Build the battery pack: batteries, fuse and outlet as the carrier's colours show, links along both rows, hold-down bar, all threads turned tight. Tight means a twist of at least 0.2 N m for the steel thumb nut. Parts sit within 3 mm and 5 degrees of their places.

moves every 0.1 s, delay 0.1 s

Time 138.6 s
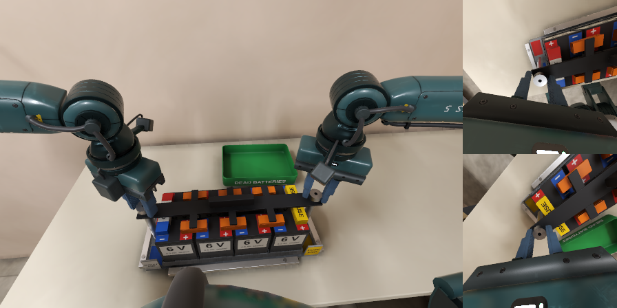C542 R545588314501600500411501546026e615525291 L458588306500600500595500470033e393514276 E490542

R498500500500537500500 L499500500500440500500
R498500501500515500500 L499500500500444500500
R499500502500504500500 L500500501500464500500
hold
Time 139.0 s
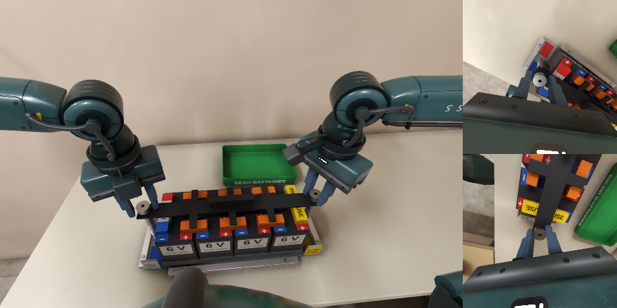C542 R545588314500600499445501584024e615524291 L458588307500600500586500551033e394511275 E490542

hold
hold
R499500502500523500500 L500501500500500500467
R499500502500540500500 L500501500500504500500
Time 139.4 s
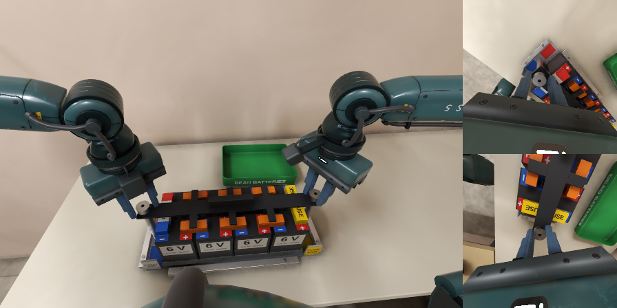C542 R545588314500600499446501584024e615524291 L458588307500600500579500561033e394511275 E490542

R499500501501533500500 L500501500500523500500e500500500
L500500501500543500500
R499500502500504500500 L500500501500554500500
L500500501500557500500
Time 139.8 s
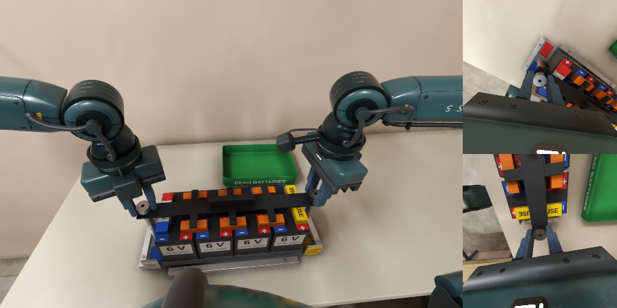C542 R545588314500600500481500598025e615524291 L458588307500600500594500534025e394511275 E490542

L500500501500557500500
L500500501500557500500e498506501
L500500501499557500500
L500500501499557500500
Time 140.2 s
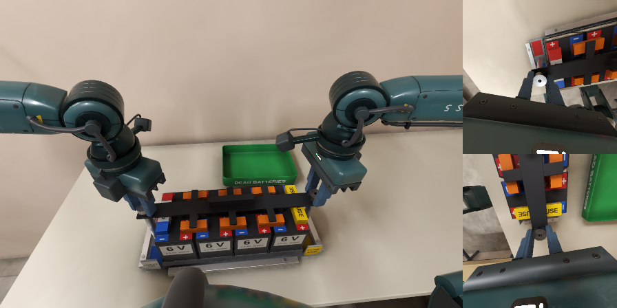C542 R545588314500600499481501598025e615524291 L458588307500600500593500464025e392515276 E490542

L499500501500556500500e498506500
L499500501500556499500
L499500501500557500500
L499500501500557500500e499505501
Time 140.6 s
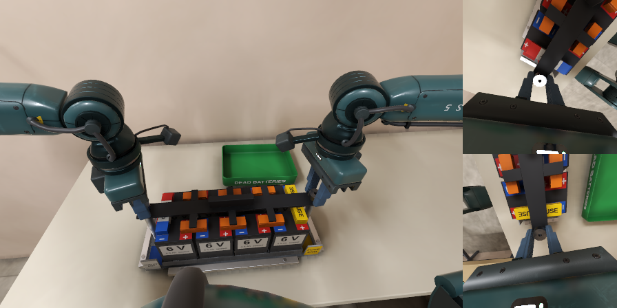C542 R544588314500600499482501598025e615524291 L458588307500600500538500408025e391518276 E490542

L499500501500557500500
L499500501500557500500
L499500501499557500500e500505501
L499500501499557500500
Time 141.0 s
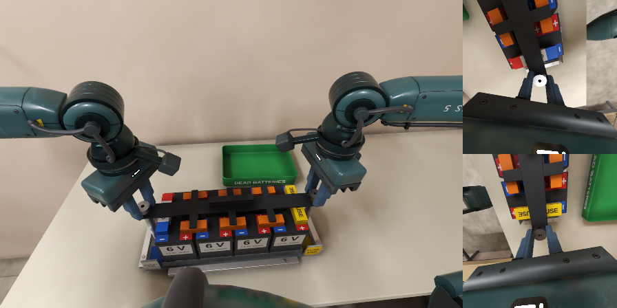C542 R544588314500600499482501598025e615524291 L458589306500600500450500414025e391521277 E490542

L499500502500557500500
L499500502500557500500e500504501
L499500502500557500500
L500500500500554500500
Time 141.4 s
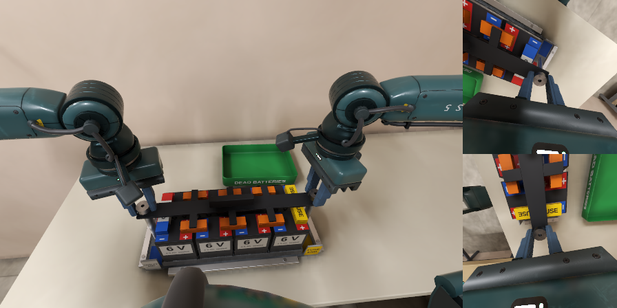C542 R545588314500600499482501598025e615524291 L458588307500600500403500477025e390523277 E490542

L500500499500535500500
hold
hold
hold
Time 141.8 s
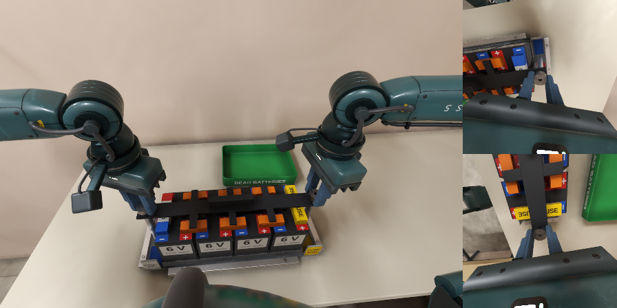C542 R544588314500600499482501598025e615524291 L459588307500600500404500527024e390524277 E490542

R500500501500500500510 L499500500500522501500
R500501500 L499500500500540501500e501501501
R500500499 L499500499499533501500
R500497499
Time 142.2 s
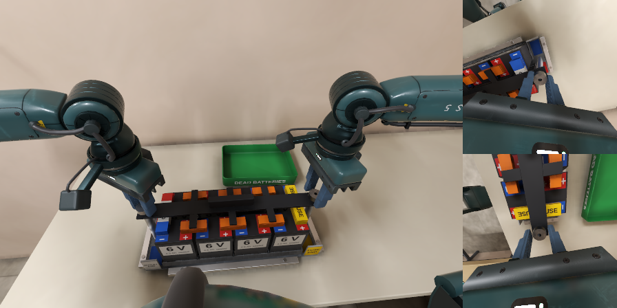C542 R545588314500600499482501598035e615524291 L459588307500600500415500552026e390525277 E490542

R502487501 L499500500500503500500
R507476502500500500525
R518466504
R530462506
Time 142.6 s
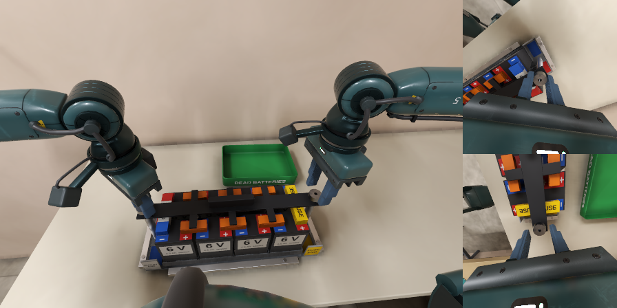C542 R545585314500600499482501598039e616523289 L459588306500600500421500562025e390525277 E490542

R538465507
R541472508
R534481506
R524488504
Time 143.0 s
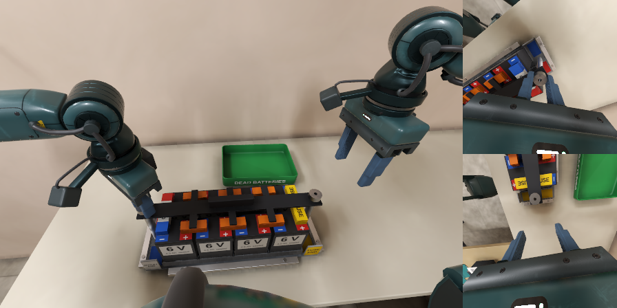C542 R560569317499600499482501598060e624525279 L459588307500600500421500562025e390525277 E490542

R512494502
hold
R500500501
hold
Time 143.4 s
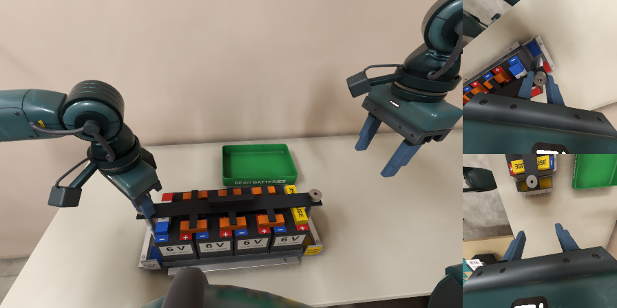C542 R567566318500600499482501598060e626527275 L459588307500600500421500562025e390525277 E490542

hold
hold
L499501500500500500510
L500501500
hold
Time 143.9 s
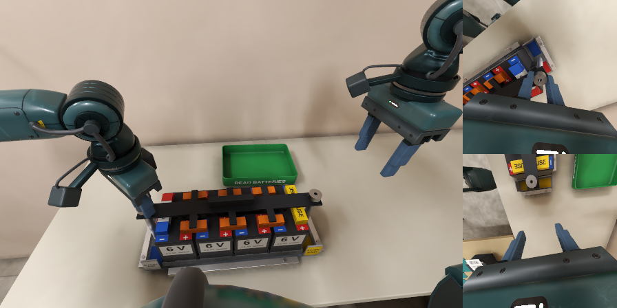C542 R567566318500600499482501598060e626527275 L459588307500600500421500562025e390525277 E490542

L501497500
L500485500
L498472500500498500525
L487465498500492500500
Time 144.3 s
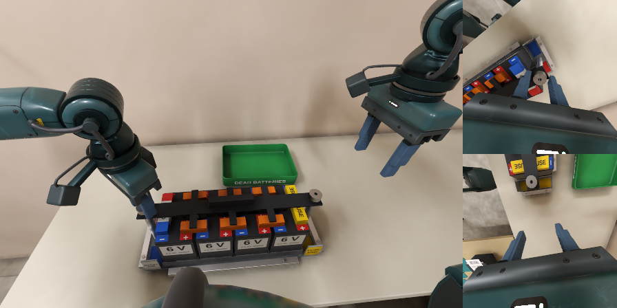C542 R567566318500600499482501598060e626527275 L459586306500600500421500562035e390524277 E490542

L475465495500484500500e484484476
L462469493500475500500
L455474492500470501500
L460481493500474501500
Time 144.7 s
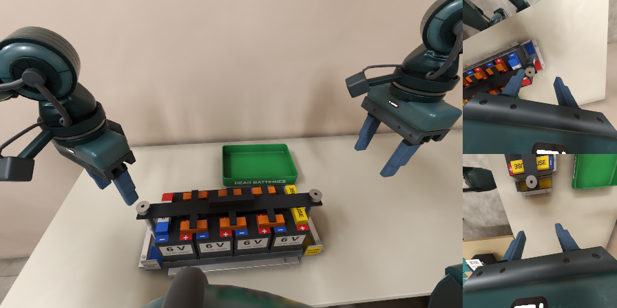C542 R567566318500600499482501598060e626527275 L449572305500600500410500543060e384518268 E490542

L472487495500481500500
L486493497499490500500
L495497499
hold
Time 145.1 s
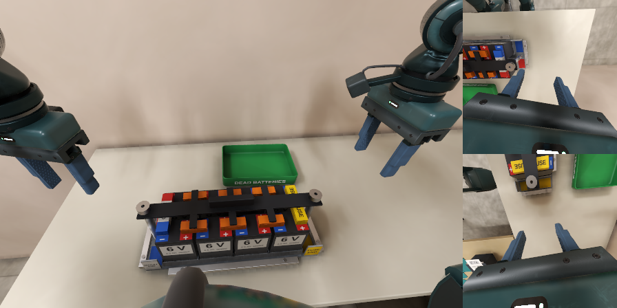C542 R567566318500600499482501598060e626527275 L437566303500600500401500516060e377519257 E490542

hold
hold
hold
hold
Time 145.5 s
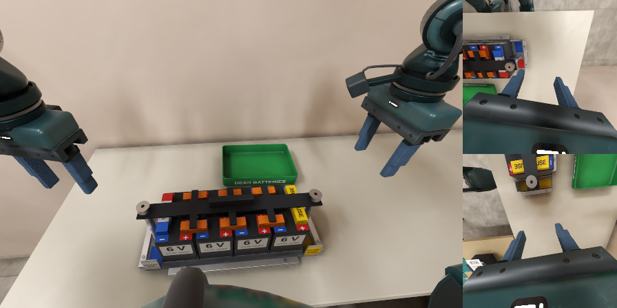C542 R567566318500600499482501598060e626527275 L437566303500600499401500516060e377519257 E490542

hold
hold
hold
hold
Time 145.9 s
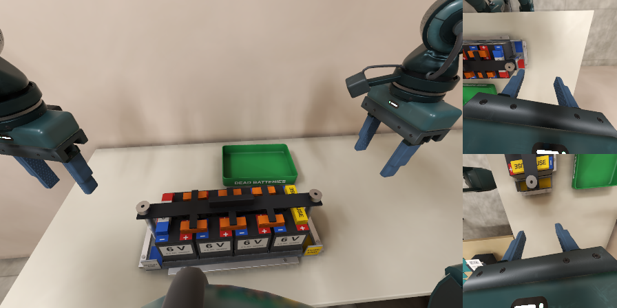C542 R567566318500600499482501598060e626527275 L437566303500600499401500516060e377519257 E490542

done
